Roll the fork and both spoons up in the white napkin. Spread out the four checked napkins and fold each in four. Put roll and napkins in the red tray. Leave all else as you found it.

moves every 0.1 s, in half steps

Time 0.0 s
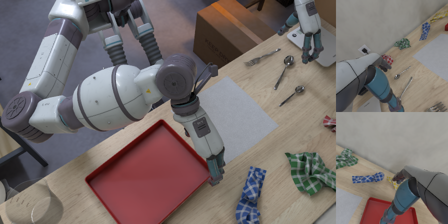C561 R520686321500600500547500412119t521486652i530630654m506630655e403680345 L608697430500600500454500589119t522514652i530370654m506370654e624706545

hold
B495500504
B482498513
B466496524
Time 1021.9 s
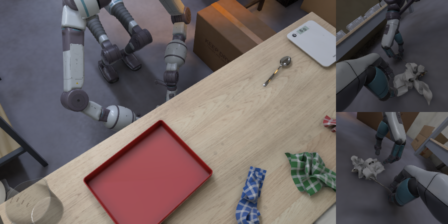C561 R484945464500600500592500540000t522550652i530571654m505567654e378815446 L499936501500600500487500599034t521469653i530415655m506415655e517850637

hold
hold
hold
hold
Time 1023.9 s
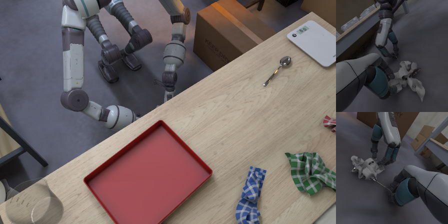C561 R484945464500600500592500540000t522550653i530571654m507567654e378815445 L495940503500600500492500600023t522463653i530420654m506418654e516850636

L498526502t500503501i500498501m500501500
L500524502
L500518502
L500510500t500502500
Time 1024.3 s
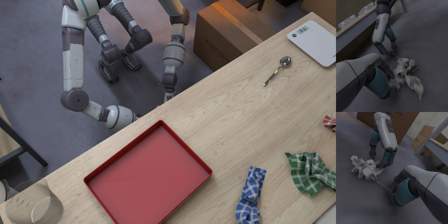C561 R484945464500600500592500540000t522550653i530571654m507567654e378815445 L495944503500600500492500600025t522464653i530419655m506419654e515851636

hold
hold
hold
hold
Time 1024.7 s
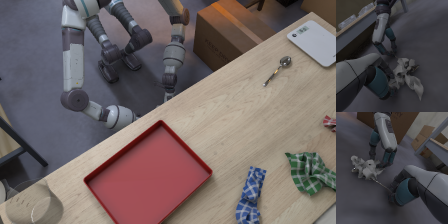C561 R484945464500600500592500540000t522550653i530571654m507567654e378815445 L495945503500600500492500600026t522465653i530419655m506419654e515851636

Lt500499500i500502500m500501500
Lt500496500i500505500m500504500
hold
Lt500496500i500505500m500504500
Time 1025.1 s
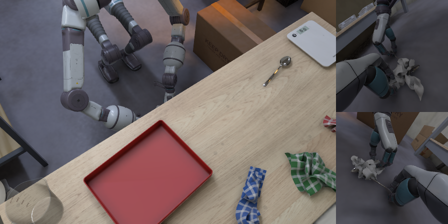C561 R484945464500600500592500540000t522550653i530571654m507567654e378815445 L495945503500600500492500600019t522462653i530422655m506423654e515851636

Lt500497500i500506499m500504500
Lt500497500i500506499m500504500
Lt500497500i500506499m500504500
Lt500497500i500505500m500504500
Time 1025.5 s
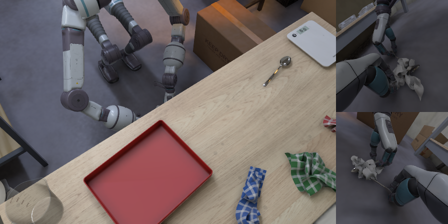C561 R484945464500600500592500540000t522550653i530571653m507567654e378815445 L495945503500600500492500600010t522458653i530428654m506428654e515851636

Lt499496500m500504500
Li500505500m500505500
Lt500496500i500506499m500505500
Lt500501500i500507499m500505500
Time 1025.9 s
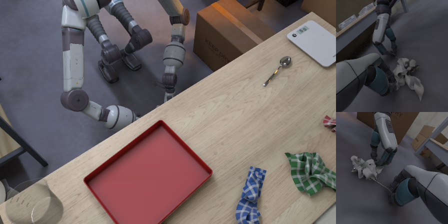C561 R484945464500600500592500540000t522550653i530571653m507567654e378815445 L495944503500600500492500600003t521456653i530431655m506433654e515851636

Li500507499m500505500
Li500506500m500505500
Rt499518493i499490496m500488493 Li500506499m500505500
Rt499519493i499489496m500487493 Lt502485496i500509496m501504497
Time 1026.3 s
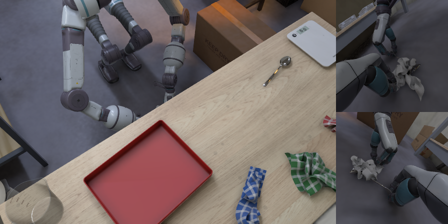C561 R484945464500600500592500540000t522550653i530571653m506567654e378815446 L495944503500600500492500600000t521458653i530436655m505438655e515851635

Rt500523491i499487495m500486492 Lt503472490i499517492m501508495
Rt501526489i500486494m501485492 Lt504464485i499521489m501511493
Rt501528488i500485494 Lt504467486
Lm501510495
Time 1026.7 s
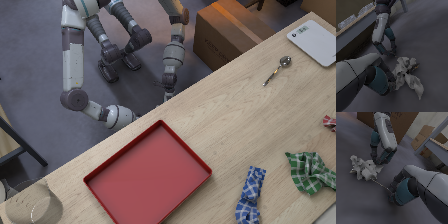C561 R484945464500600500592500540000t521550653i530570653m505567654e378815446 L495945503500600500492500600000t521454653i529436654m505438654e515851636

Rt501525490i499487495m502486492 Lt505467486
Rt500518493i499492497m502488494
Rt500522491i499489496m501487493 Li500522490
Rt500520492i500490496 Li500523490
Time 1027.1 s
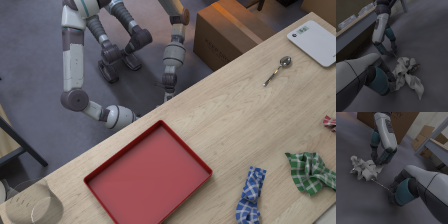C561 R484945464500600500592500540000t521550653i529570653m506567654e378815446 L495945503500600500492500600000t521454653i529436655m506438654e515851636

Rt499518493i500491497m501488493
Rt500522491i500489496m502487493 Lm501511494
Rt501525489i500487495m501486492
Rt501528487i500485493m500485491
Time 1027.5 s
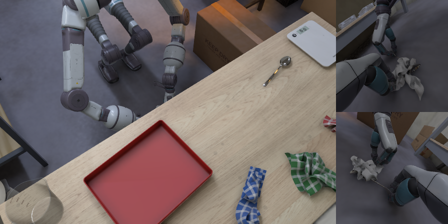C561 R484945464500600500592500540000t521550653i530570653m505567654e378815446 L495945503500600500492500600000t520454653i529437655m505439654e515851636

Ri500485494
Rt501525490i499488495m502487493
Rt502528488i499486494m502486492
Rt501527488i499487494
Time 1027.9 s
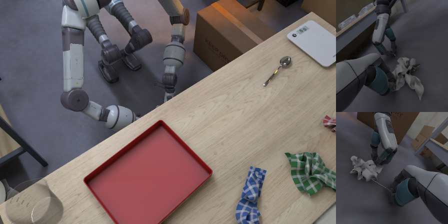C561 R484945464500600500591500540000t521550653i529570653m504567653e378815446 L495945503500600500492500600000t520454653i529437655m505439654e515851636

Rt502528488i500486494 L500502496500502500500
L501502494500506500500
L501502490500506500500
L503500490500506500500
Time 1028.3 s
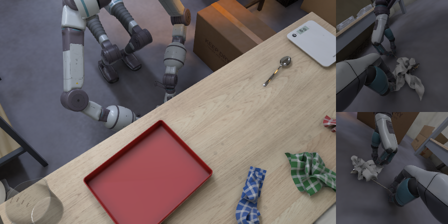C561 R484945464500600500591500540000t521549653i529570653m503566653e378815446 L495945502500600500495500600000t520454653i529438655m505439654e517851634

hold
hold
L498500496
hold
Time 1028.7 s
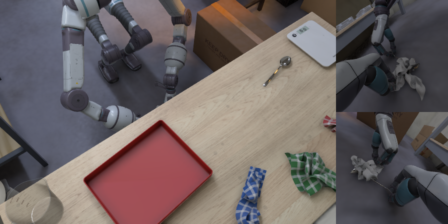C561 R484945464500600500592500540000t521549653i529570653m503566653e378815445 L495945502500600500497500600000t520454653i529438655m505440654e518850634

hold
Lt505465485i500523489m502510495
hold
hold
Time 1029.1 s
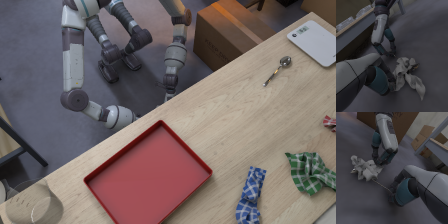C561 R484945464500600500592500540000t521549653i529570653m503566653e378815445 L495945502500600500497500600000t520454653i529438655m506440654e518851633

L499500494500502500500
L499500492500504500500
L497498488500506500500
L499498486500506500500
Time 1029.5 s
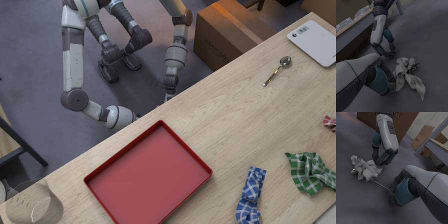C561 R484945463500600500592500540000t520549653i529570653m503566653e378815445 L495945501501600501500499600000t520455653i529439654m507440654e519850632

L499498486
L497498486500504502500
hold
hold
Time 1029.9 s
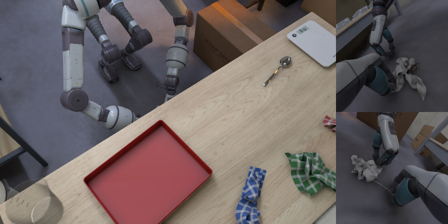C561 R484945463500600500592500540000t520549653i529569653m503565653e378815445 L495945500500600501502499600000t520456654i529439654m507441653e521850630

hold
hold
hold
Rt502530487 L497496488498502500500
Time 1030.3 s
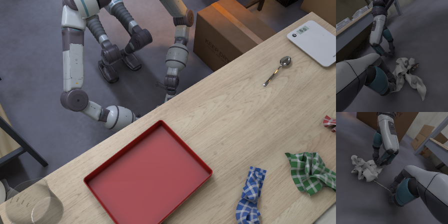C561 R484945463500600500592500540000t520548653i529569653m503565653e378815445 L495945500500600501502499600000t520456654i529439654m507441653e521850630

L497496486496504500500
L496496482496506502500
L496494482496506502500
L496494480498506502500
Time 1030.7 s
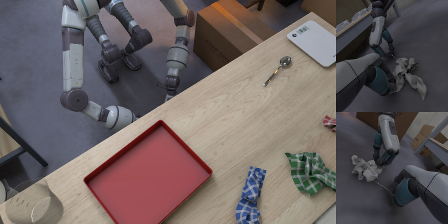C561 R484945462500600499592500540000t518547653i529569653m504564652e378815445 L495944499500600500505500600000t521457654i529440654m507443652e523849629

Rt507534485i500485494m503493497 L496496482498506502500
R504500516502498500500 L496494484
L495494485
hold
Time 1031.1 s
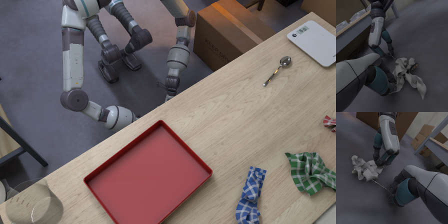C561 R484945462500600499592500540000t519547653i530568653m506564652e378815445 L495944498500600500507500600000t521458654i529441654m507444652e525849628

hold
hold
hold
hold
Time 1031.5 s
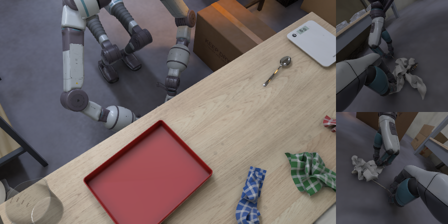C561 R484945462500600499592500540000t519547653i530568653m506564652e378815445 L495944498500600500507500600000t521458654i529441653m507444652e525849628

L496494484496502500500
L496494482498504500500
L494494479498506502500
L494492477498506502500
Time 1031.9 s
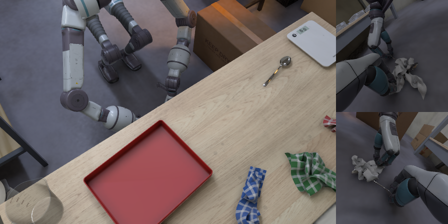C561 R483945462500600499592500540000t519547653i530568653m506564652e378815445 L495945498500600500510500600000t521459654i529442653m507445651e526848627

L494492477496506502500
L496494478496506500500t505462484
L498496484i500513493
hold
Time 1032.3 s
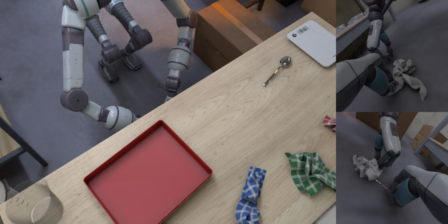C561 R484945462500600500592500540000t520546654i530568653m506562652e378815445 L495944496500600499513501599000t519455653i529446651m507446651e527848625

R502502516 L497496488500500502500
hold
hold
hold
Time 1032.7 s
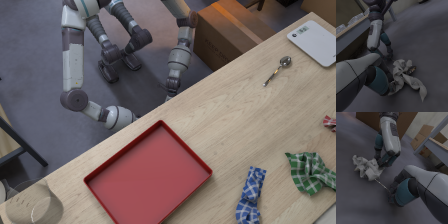C561 R484945462500600500592500539000t520546654i530568652m506562652e378815445 L495944496500600498513502599000t519456653i529446651m507446651e527848625

hold
hold
hold
hold
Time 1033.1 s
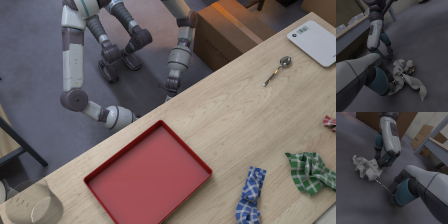C561 R484945462500600500592500540000t520545654i530568652m506562652e378815445 L495944496500600498513502599000t518456653i529446651m507446651e527848625

hold
hold
hold
hold
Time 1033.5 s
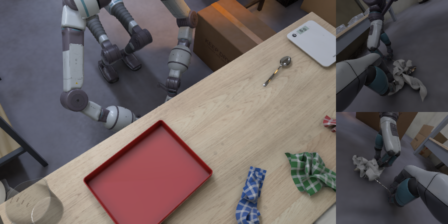C561 R484945462500600500592500540000t520545654i530568652m506562652e378815445 L495944496500600498513502599000t518456653i529446651m507446651e527848625

hold
hold
hold
hold
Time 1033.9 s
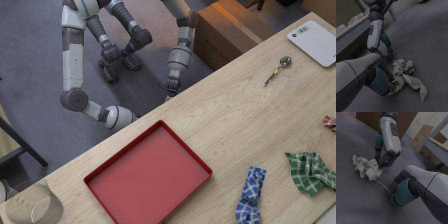C561 R484945462500600500592500540000t520545654i530568653m506562652e378815445 L495944496500600498513502599000t518456653i529446651m507446651e527848625

hold
hold
hold
hold
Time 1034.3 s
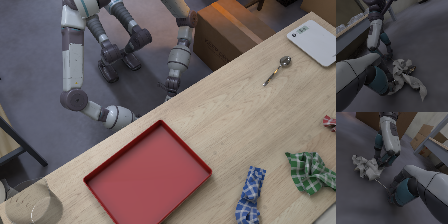C561 R484945462500600500592500540000t520545654i530568652m506562652e378815445 L495944496500600498513502599000t518455653i529446651m507446651e527848625

hold
hold
hold
hold
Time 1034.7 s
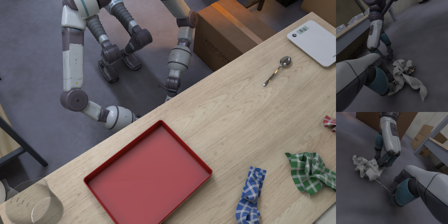C561 R484945462500600500592500540000t520545654i530568652m506562652e378815445 L495944496500600498513502599000t518455653i529446651m507446651e527848625

hold
hold
hold
hold
